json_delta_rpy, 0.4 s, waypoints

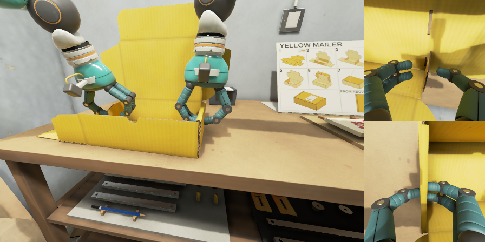R 500 27 37, 1 6 -100, -2 100 6, 7, tips 0 -15 130, 12 10 131, -12 9 131. L 528 261 36, 35 -13 -93, 2 99 -13, 43, tips 0 31 131, 12 -29 131, -12 -29 131. Base. Head 10 20. Camera 188 16 156, 93 16 -34, 17 -99 0

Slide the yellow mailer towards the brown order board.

{"right": {"position": {"x": 0.3, "y": -0.9, "z": -0.8}, "grip": 0.00, "thumb": {"thumb_x": 0.0, "thumb_y": 20.7, "thumb_z": -14.9}, "index": {"index_x": 0.0, "index_y": -17.0, "index_z": -10.7}, "middle": {"middle_x": 0.0, "middle_y": -15.5, "middle_z": -10.9}}, "left": {"position": {"x": -20.8, "y": -4.5, "z": 45.5}, "rotation": {"roll": 1.9, "pitch": 2.2, "yaw": -18.7}, "grip": 0.38, "thumb": {"thumb_x": 0.0, "thumb_y": 1.5, "thumb_z": -1.2}, "index": {"index_x": 0.0, "index_y": -2.1, "index_z": 0.2}, "middle": {"middle_x": 0.0, "middle_y": -2.1, "middle_z": 0.2}}}
